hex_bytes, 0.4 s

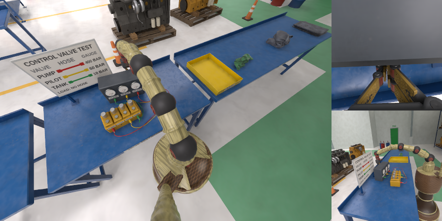R -310 742 780, 5 99 -12, -93 0 -37, 0. Base. Camera 823, 0 87 50, 100 0 0

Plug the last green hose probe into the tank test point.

85E823817800800800FF8800800800
